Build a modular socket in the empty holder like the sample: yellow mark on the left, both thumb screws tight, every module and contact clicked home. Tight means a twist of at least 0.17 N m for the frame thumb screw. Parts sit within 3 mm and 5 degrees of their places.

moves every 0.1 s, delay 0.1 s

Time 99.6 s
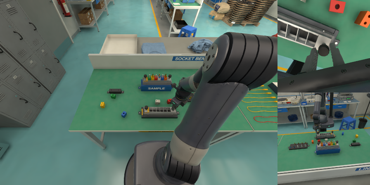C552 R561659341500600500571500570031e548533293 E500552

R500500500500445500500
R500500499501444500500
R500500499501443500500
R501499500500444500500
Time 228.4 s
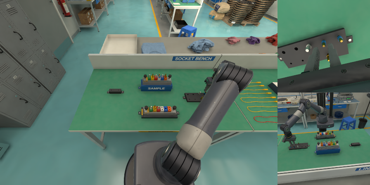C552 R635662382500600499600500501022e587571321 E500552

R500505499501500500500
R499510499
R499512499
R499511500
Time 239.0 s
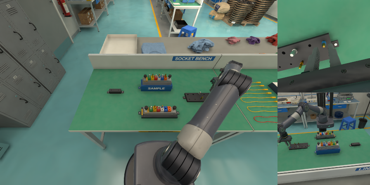C552 R646663382500600500600500501022e593579322 E500552

R500511499
R500508499
R499504499
hold
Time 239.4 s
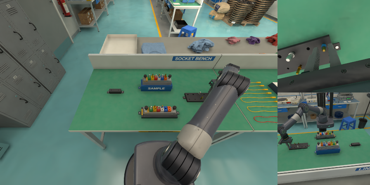C552 R646668382500600500600500501022e594582322 E500552

hold
R500499499500500500478
hold
hold
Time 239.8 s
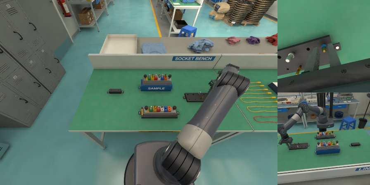C552 R646668382500600500600500501018e594582322 E500552

hold
hold
hold
R499497499
R499488500
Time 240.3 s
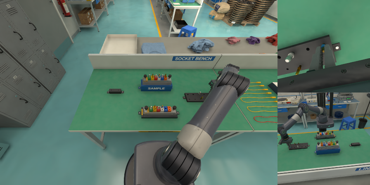C552 R646668382500600500600500501007e594582322 E500552

R498477499
R493473496
R484475493
R469481487
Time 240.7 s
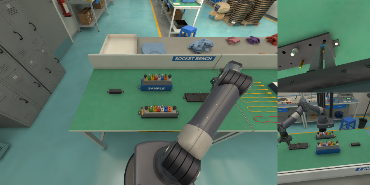C552 R645661381500600500600500501007e592577321 E500552

R456486482
R451489479
R450490479
R450491479
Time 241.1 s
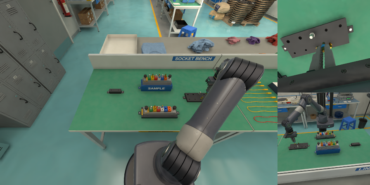C552 R629655375501600500600499501007e582560315 E500552

R449491479
R450491479
R450491479
R450491479
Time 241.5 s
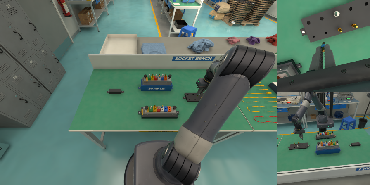C552 R607651366501600500600499501007e569546307 E500552

R449490479
R450490479
R451491479
R451492480
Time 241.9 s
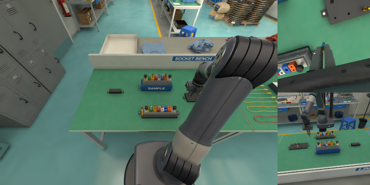C552 R585647357501600501600499501007e556536298 E500552

R450491480
R450491479
R451492479
R451496480
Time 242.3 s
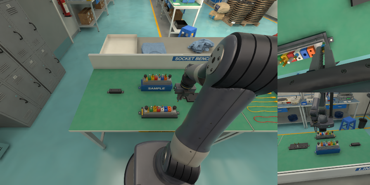C552 R564644348501600501600499501007e546530287 E500552

R453500481
R462508484
R473514489
R485515494
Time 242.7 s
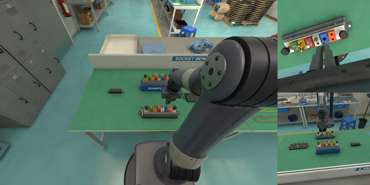C552 R544645340501600501600499501007e540528279 E500552

R494512498
R498507499
hold
hold
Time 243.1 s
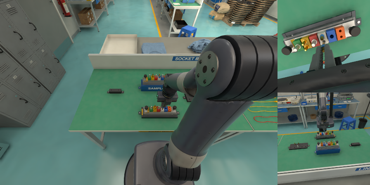C552 R540650338500600500600500501007e539529282 E500552

R501500500
hold
R501503500
R501505499
R501505499
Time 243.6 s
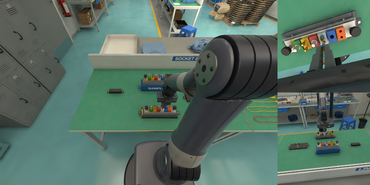C552 R540651338500600500600500501007e539529283 E500552

R501504500
R500505500
R500505499
hold
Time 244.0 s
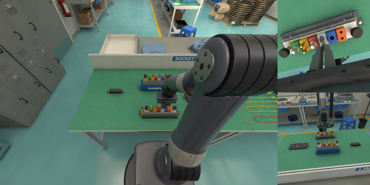C552 R540653338500600500600500501007e539529285 E500552

hold
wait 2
R500503499
R500507499
R500510499
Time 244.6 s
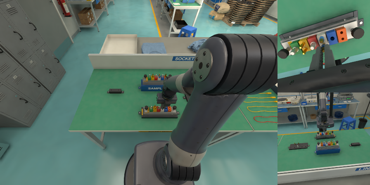C552 R540654338500600501600500501007e539530286 E500552

R501511499
R501510499
R500509499
R500510499
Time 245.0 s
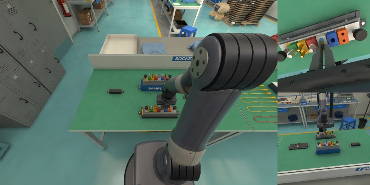C552 R540657339500600501600500501007e539531289 E500552

R500509499
R500505499
R500501499
R500499499
R500497499
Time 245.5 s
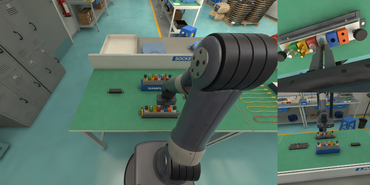C552 R540657338500600501600500501007e539531289 E500552

hold
hold
hold
R500499499500501500510
R500499499500501500506
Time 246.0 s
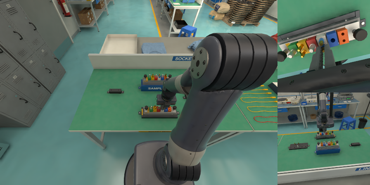C552 R540657338500600501600500501007e539531288 E500552

hold
hold
R501498500
R502490501
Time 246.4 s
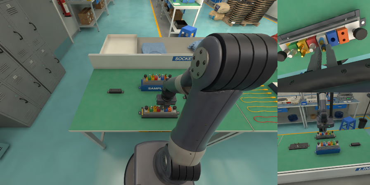C552 R540657338500600500600500500013e539530289 E500552

R505481502
R517481508
R530486515500500500512
R540495521
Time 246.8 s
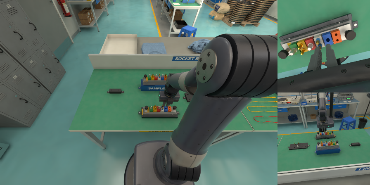C552 R545650341500600501600500500013e540529284 E500552

R544503523
R546506523
R546506523
R545507523
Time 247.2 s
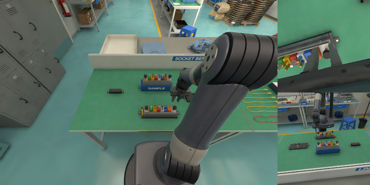C552 R564651351500600500600500500025e547532292 E500552

R546507523
R546507523
R546507523
R545507523
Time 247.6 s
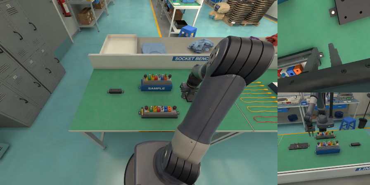C552 R584654361500600500600500500025e557539302 E500552

R545506522
R546506522500499500500
R545507523
R543507522
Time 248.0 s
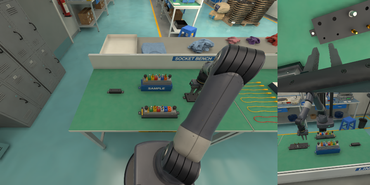C552 R604656371499600500600501501025e568548311 E500552

R541506521
R535506517
R528507514
R518507509
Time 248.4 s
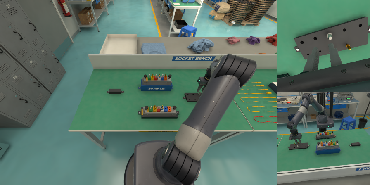C552 R620659379499600500600501501025e578560318 E500552

R509507504
R503504501
hold
hold
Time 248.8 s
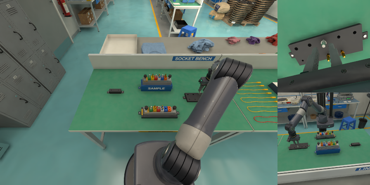C552 R624662382500600500600500501025e581565321 E500552

hold
R499507499
R499514499
R500517499
R500515499
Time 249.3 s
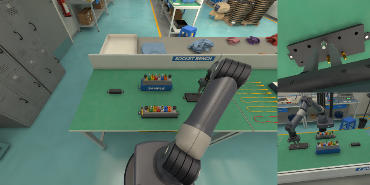C552 R624665382500600500600500501025e582567321 E500552

R500511499
R499506499
hold
hold
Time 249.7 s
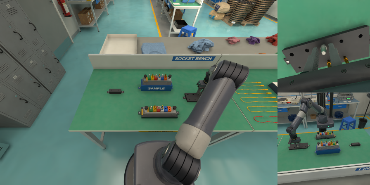C552 R624670382500600500600500501025e583569323 E500552

R500499500500500499475
hold
hold
hold
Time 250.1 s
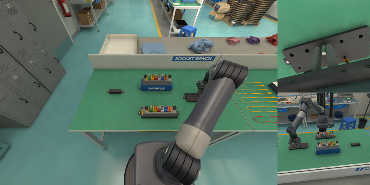C552 R624670382500600500600500501012e582569323 E500552

R500497499
R499488498
R495477496
R481471490
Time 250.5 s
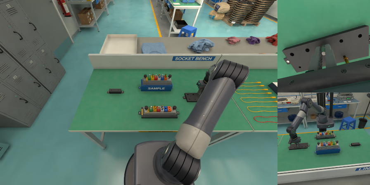C552 R624669382501600500600499501010e582568322 E500552

R467472482
R457477477
R453484475
R452487474500500501500
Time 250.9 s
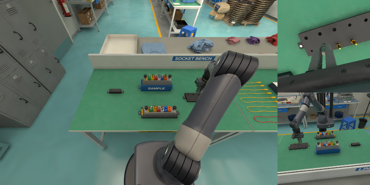C552 R612658375501600500600499501010e573554315 E500552

R452488474
R452487474
R451487474
R452488474
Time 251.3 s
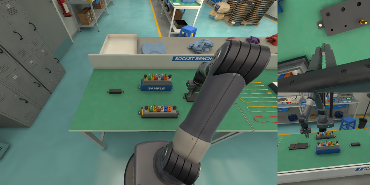C552 R591653364501600500600499501010e561542305 E500552

R453488475
R453488475
R453489474
R453492475
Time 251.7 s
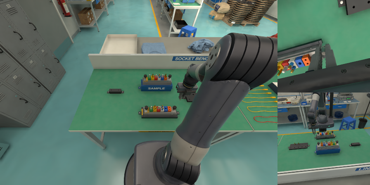C552 R570648353501600500600499501010e550533294 E500552

R454496475
R462505480
R472512485
R484514491
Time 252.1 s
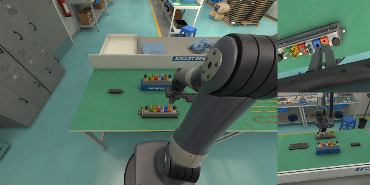C552 R551647343501600500600499501010e542529284 E500552

R493512496
R498507499500501500500
R500502500
hold
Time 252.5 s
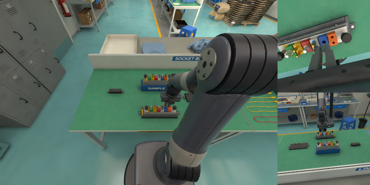C552 R546652340500600500600500500010e541530286 E500552

hold
hold
hold
R502500501
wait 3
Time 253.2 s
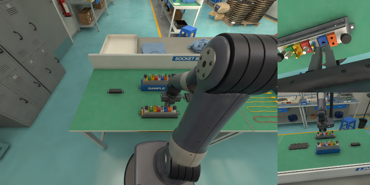C552 R547652341500600500600500500010e541530286 E500552

R500503500
R501505500
R501506499
R500506499
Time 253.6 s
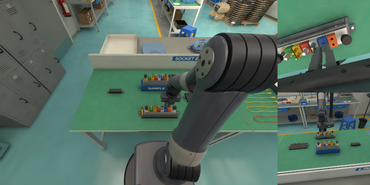C552 R547654341500600500600500500010e541530287 E500552

R500508499
R501511499
R501511499
R501511500
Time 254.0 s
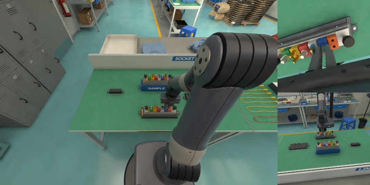C552 R547658341500600500600500500010e541531291 E500552

R501510500
R501510499500499500500
hold
hold
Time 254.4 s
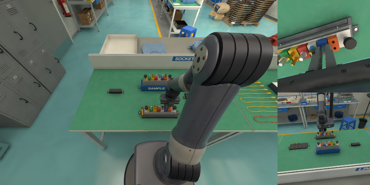C552 R547659341500600501600500501010e542532293 E500552

R501506499
R501502499
R501499499
R501497499
hold
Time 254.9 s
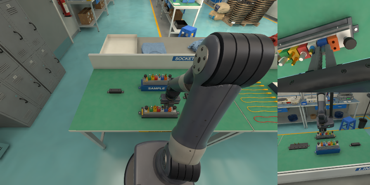C552 R547659341500600500600500501010e542532292 E500552

hold
R501498499
R501499499499500500510
R501499499499500500506
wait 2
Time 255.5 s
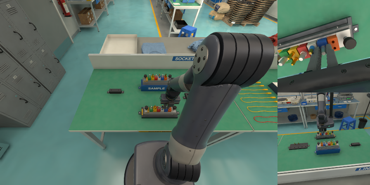C552 R547659341500600500600500501018e542532292 E500552

R500498500
R500489500
R503480501
R514478505
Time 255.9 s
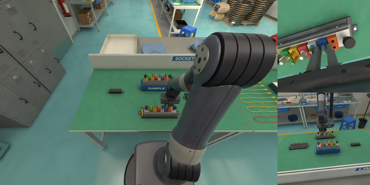C552 R547657341500600499600500501016e541531291 E500552

R526481510
R538491514
R546501517500500500505
R550507518
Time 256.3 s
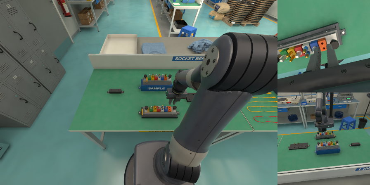C552 R557649345500600500600500501016e545531288 E500552

R550508518
R549508517
R549508518501500499500
R548508518
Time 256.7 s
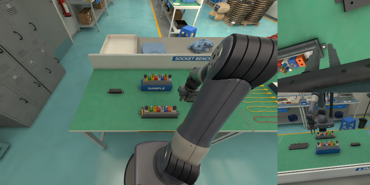C552 R578653352499600499600501501021e555536298 E500552

R548508518
R549508518
R549507517
R548507517
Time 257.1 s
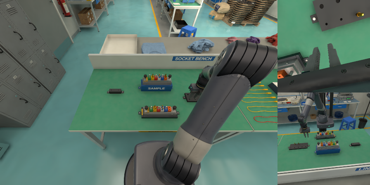C552 R599656360499600500600501501021e566544306 E500552

R546508517
R538508514
R530507510
R519507507
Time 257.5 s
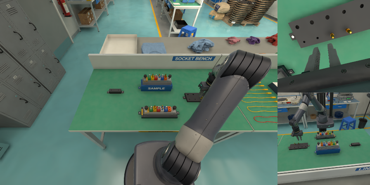C552 R619659368500600500600500501021e577554312 E500552

R510508503
R503505501
hold
hold
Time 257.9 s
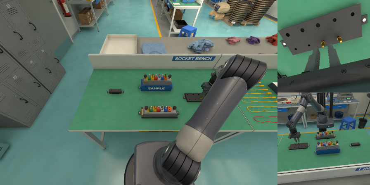C552 R625662370500600500600500501021e581558314 E500552

hold
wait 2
R498499499
hold
R499499499
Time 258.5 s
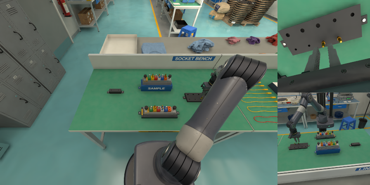C552 R624662370500600500600500501021e581558314 E500552

hold
hold
R500506499
R500513499
R499517499
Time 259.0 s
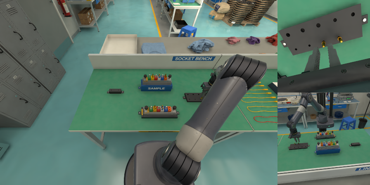C552 R624663370500600500600500501021e581559315 E500552

R499516499
R499510499
R500506499
hold
